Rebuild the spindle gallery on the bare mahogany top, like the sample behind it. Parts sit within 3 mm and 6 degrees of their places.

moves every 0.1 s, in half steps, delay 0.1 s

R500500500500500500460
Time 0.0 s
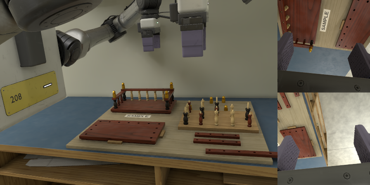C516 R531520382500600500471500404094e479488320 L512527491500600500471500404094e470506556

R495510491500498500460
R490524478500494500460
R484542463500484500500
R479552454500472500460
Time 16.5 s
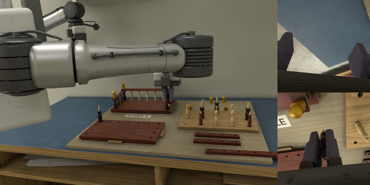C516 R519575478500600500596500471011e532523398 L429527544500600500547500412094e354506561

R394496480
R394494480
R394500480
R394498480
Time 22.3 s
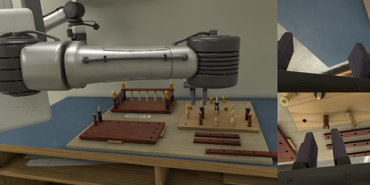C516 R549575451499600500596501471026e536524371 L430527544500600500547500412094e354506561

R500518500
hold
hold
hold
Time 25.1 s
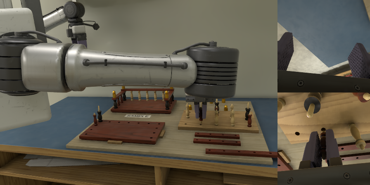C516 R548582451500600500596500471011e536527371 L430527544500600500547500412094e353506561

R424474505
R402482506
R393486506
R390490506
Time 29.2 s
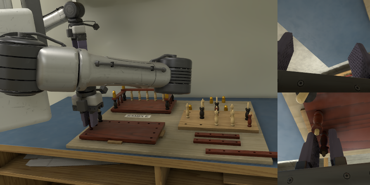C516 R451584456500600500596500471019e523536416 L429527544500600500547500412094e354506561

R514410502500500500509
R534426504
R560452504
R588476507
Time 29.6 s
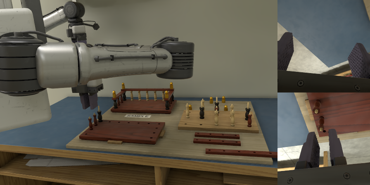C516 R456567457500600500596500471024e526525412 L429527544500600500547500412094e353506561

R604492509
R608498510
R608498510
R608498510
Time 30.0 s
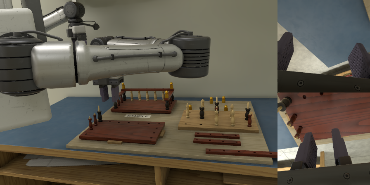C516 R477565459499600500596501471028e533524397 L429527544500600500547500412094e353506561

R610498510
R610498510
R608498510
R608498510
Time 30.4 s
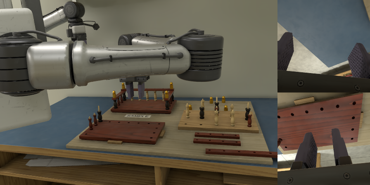C516 R500565461499600500596501471028e535523386 L429527544500600500547500412094e353506561

R608498510
R608498510
R608498510e502490488
R608498510e501490496
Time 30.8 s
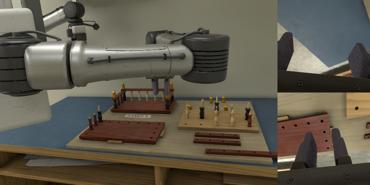C516 R522564463499600500596501471028e536522382 L429527544500600500547500412094e354506561

R608498510e499492504
R608498510e498496512
R594508510e498500522
R571526510
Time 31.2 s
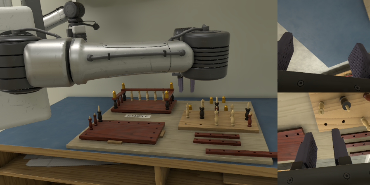C516 R545564465499600500596501471028e535521384 L429527544500600500547500412094e353506561

R543540507
R518546503
R502538500
R498520502
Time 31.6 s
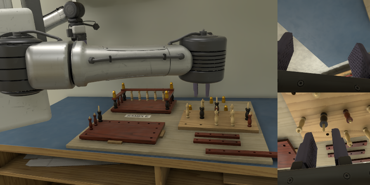C516 R553572466499600500596501471028e535525386 L429527544500600500547500412094e354506561

hold
hold
hold
R500516498
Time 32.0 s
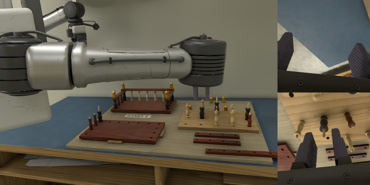C516 R553573466500600500596500471028e535526386 L429527544500600500547500412094e353506561

R500534498
R500556498
R500564500
R500556500
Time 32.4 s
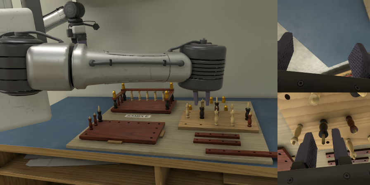C516 R553581466500600500596500471028e534531386 L429527544500600500547500412094e353506561

R500536500
R500516500
hold
hold
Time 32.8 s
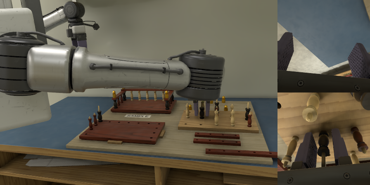C516 R553588466500600500596500471028e534534387 L429527544500600500547500412094e353506561

R500500500498500500472
Re500494500
hold
hold
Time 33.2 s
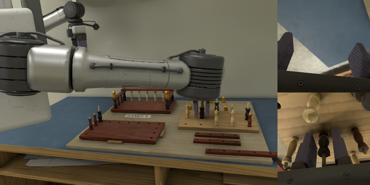C516 R553588466500600499596500471028e534533387 L429527544500600500547500412094e354506561

hold
R500500500
hold
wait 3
R500486500
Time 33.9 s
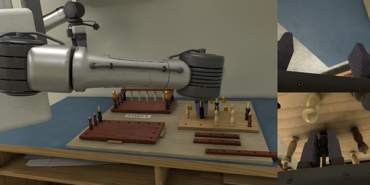C516 R553588465500600499596500471015e534533387 L429527544500600500547500412094e354506561

R500468500
R500450500
R492442499
R465446494e505470481
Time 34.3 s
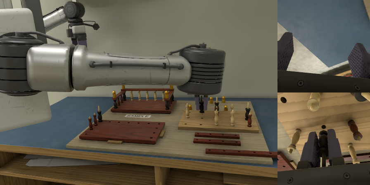C516 R552579465500600499596500471015e534529386 L429527544500600500547500412094e354506561

R433458489e506478477
R408474482500500500500e505488470
R396484480e504492476
R392488482
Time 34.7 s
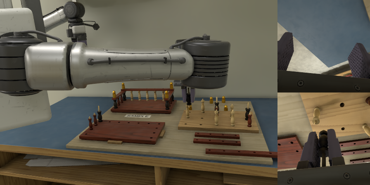C516 R535572462501600500596499471015e536525381 L429527544500600500547500412094e353506561

R392494482
R390498481
R390500481
R390502481
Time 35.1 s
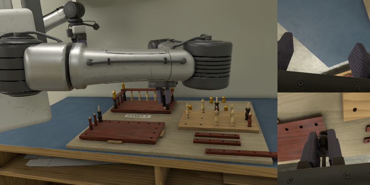C516 R513571458501600500596499471015e536526380 L429527544500600500547500412094e354506561

R390502481
R390504481
R390504481e493506539
R390506481
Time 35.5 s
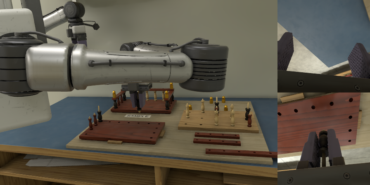C516 R490572454501600500596499471015e535528386 L429527544500600500547500412094e354506561

R392506482
R392508482
R392508482
R392510482
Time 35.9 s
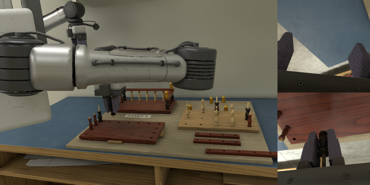C516 R468573450501600500596499471015e531531399 L429527544500600500547500412094e354506561

R397514483
R415520486
R439524490
R468530495
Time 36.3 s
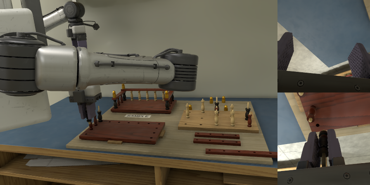C516 R450577447500600500596499471015e524536414 L429527544500600500547500412094e354506561

R490532498
R500522500
hold
hold
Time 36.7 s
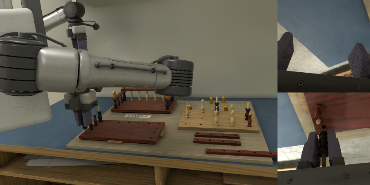C516 R448581447500600500596500471015e523540414 L429527544500600500547500412094e354506561

hold
R502506498
R500514498
R500518498
R500516500
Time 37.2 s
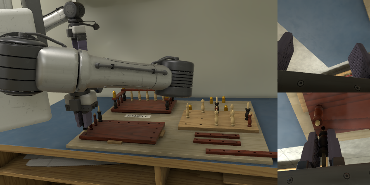C516 R448583447500600499596500471015e523541413 L429527544500600500547500412094e354506561

R500516500
R500514500
R500514500
R500510500
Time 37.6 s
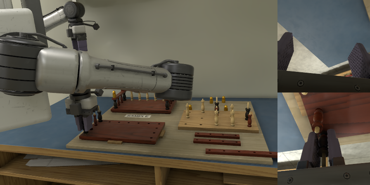C516 R448586447500600500596500471015e522543413 L429527544500600500547500412094e354506561

hold
hold
R500504500500500500510
R500504500500500500508
hold
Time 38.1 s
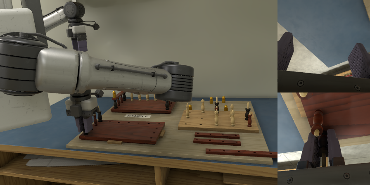C516 R448587447500600499596500471015e522543413 L429527544500600500547500412094e354506561

hold
hold
R500498500
R500488500
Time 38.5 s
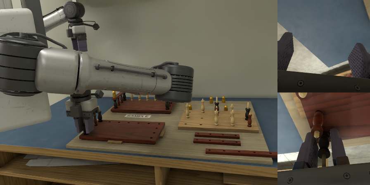C516 R448587447500600499596500471023e522543413 L429527544500600500547500412094e354506561

R500468500
R500440500
R502414500
R511404504500500500503
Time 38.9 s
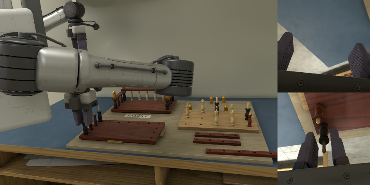C516 R448576447500600500596500471023e523536415 L429527544500600500547500412094e354506561

R527412507
R553440513
R578472519
R596496522
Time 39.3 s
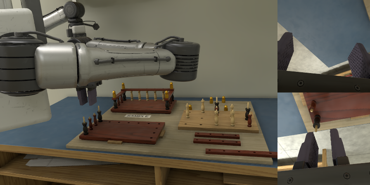C516 R458563449500600500596500471026e528527408 L429527544500600500547500412094e354506561

R605504526
R609506527
R611508527
R609508527
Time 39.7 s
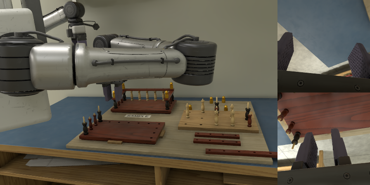C516 R481564455499600499596500471026e533527393 L429527544500600500547500412094e353506561

R609506527
R609506527
R609506527
R609506529
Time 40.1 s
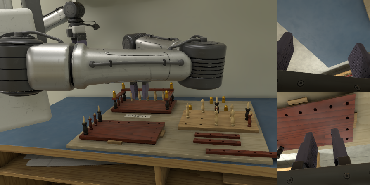C516 R504565460499600499596500471026e535527385 L429527544500600500547500412094e354506561

R609506529
R609508529e500492500
R609508527e499492504
R601512525e498496512
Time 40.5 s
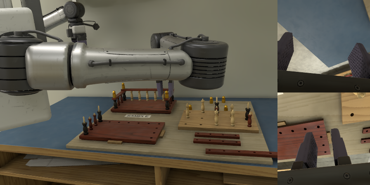C516 R526566466499600499596501471026e535525385 L429527544500600500547500412094e353506561

R589522523e497504518
R564530519
R533540512
R508536503
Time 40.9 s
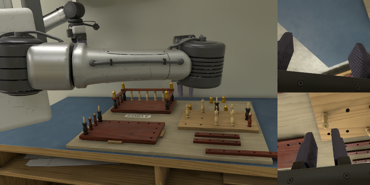C516 R541572469499600499596500471026e534528388 L430527544500600500547500412094e353506561

R500522502
hold
R500498502
hold
